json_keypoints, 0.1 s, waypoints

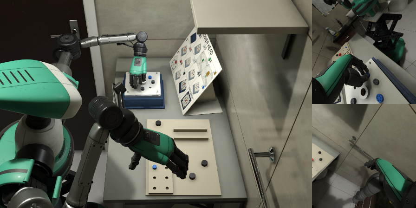R 439 -271 484, 0 0 -100, 100 0 0, 96, tips 15 -12 123, 21 106 124, 4 106 125, -13 107 122, -28 104 102. L 347 483 100, -1 -2 -100, 16 99 -2, 2, tips 16 -39 123, 24 -57 126, 6 -55 123, -9 -40 63, -21 -39 56. Base. Camera 427 -762 1154, 1 72 -69, 100 -1 1
{"right": {"points": [439.5, -271.6, 604.3, 381.1, -271.6, 484.5, 497.1, -271.4, 484.1], "thumb": [14.9, -12.0, 123.1], "index": [21.1, 105.6, 124.2], "middle": [3.9, 106.3, 125.3], "ring": [-12.5, 106.7, 121.6], "little": [-28.1, 104.4, 102.2]}, "left": {"points": [347.6, 485.3, 219.8, 348.3, 494.1, 99.6, 344.8, 471.9, 100.1], "thumb": [15.5, -38.7, 123.3], "index": [24.2, -56.8, 125.5], "middle": [6.2, -55.4, 123.2], "ring": [-9.5, -40.2, 62.8], "little": [-21.2, -39.3, 56.3]}, "base": [0.0, 0.0, 0.000]}

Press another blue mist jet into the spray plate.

{"right": {"points": [438.9, -271.9, 604.6, 380.7, -271.9, 484.7, 496.7, -271.9, 484.6]}, "left": {"points": [348.7, 483.5, 233.6, 350.3, 504.1, 112.9, 343.0, 456.4, 114.3], "thumb": [15.2, -24.9, 124.0], "index": [23.5, -66.6, 124.9], "middle": [6.6, -67.2, 124.8], "ring": [-9.5, -39.2, 63.9], "little": [-21.0, -38.8, 58.7]}, "base": [0.1, 0.3, 0.000]}
